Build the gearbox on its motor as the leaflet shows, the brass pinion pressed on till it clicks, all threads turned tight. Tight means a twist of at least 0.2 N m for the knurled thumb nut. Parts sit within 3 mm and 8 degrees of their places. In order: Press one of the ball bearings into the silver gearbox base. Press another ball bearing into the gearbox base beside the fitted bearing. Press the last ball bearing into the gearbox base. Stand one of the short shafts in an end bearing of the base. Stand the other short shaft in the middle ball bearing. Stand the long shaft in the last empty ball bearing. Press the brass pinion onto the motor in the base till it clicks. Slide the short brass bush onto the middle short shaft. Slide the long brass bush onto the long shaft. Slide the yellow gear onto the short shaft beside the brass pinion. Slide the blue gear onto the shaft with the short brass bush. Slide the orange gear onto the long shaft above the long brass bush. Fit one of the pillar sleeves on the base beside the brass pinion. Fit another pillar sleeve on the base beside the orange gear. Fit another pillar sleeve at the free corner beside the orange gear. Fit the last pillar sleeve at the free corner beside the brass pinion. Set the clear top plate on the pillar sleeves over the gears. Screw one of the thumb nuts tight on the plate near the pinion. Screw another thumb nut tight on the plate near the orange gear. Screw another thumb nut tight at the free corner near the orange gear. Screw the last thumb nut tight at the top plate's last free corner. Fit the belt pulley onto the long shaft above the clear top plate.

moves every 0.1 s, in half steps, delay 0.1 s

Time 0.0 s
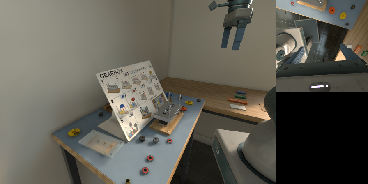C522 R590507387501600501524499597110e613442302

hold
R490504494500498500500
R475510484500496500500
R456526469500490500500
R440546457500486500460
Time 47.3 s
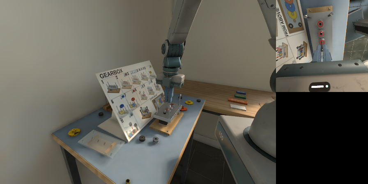C522 R532565385500600500583500444006e546436333

R500520500
R500516500
hold
hold
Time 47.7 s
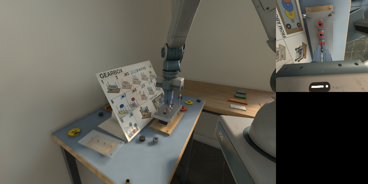C522 R532568385500600500583500444007e544438335

hold
R500500500500500500511
hold
hold
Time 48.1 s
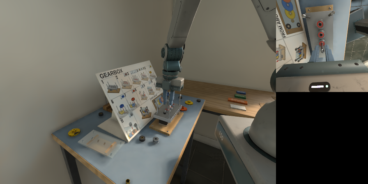C522 R532568385500600500583500444017e544438335

hold
R500488500500498500500
R500468500500496500500
R493440503500486500500
R486418507500474500500
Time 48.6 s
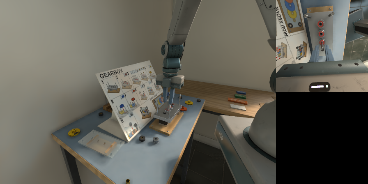C522 R532564385500600500584500446017e545437333

R466408516500464500506
R444412528500460500500
R426420538500458500500
R416426541500458500500e482508503
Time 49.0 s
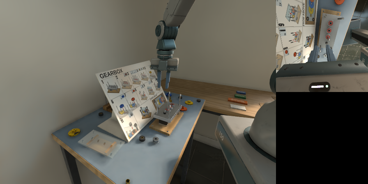C522 R524546389500600500595500469023e553432327

R416428541500458500500e474512507
R416428541500458500500e470516514
R415430543499458502500
R414434545499458502500
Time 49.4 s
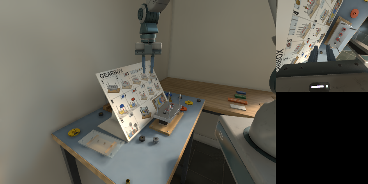C522 R507531397500600500600500498023e548434329

R412440548500458500500
R408446550500458500500
R406464554499458502500
R405488560501458503500
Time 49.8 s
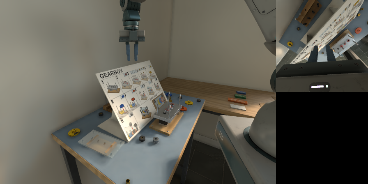C522 R488519407501600500596499528023e540440336

R409520560502458501500
R415552555502458501500
R427576548500460500500
R436590540501460503500
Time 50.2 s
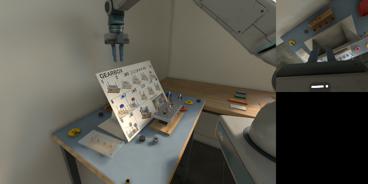C522 R470524418501600500584500555023e528456349

R442598534501458503500
R447602528501458503500
R456606524502464501500
R466606519502472501500
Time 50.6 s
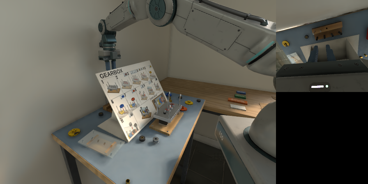C522 R459544425500600500564500577023e520474361

R480596513502482501500
R491584506
R497568501
R498554499
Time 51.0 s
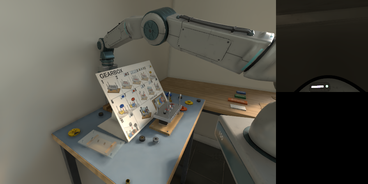C522 R455563427500600500556500583023e516488365

R498536499500500500500
R500520500
hold
hold
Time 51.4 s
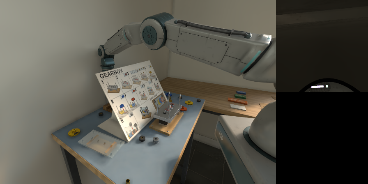C522 R455570427500600500556500583023e515491366

R500500500
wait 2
R500514500
R500530500
R500540500
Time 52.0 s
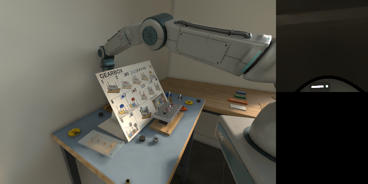C522 R455572427500600500556500583023e515492366

R500538500
R500530500
R500520500
R500508500
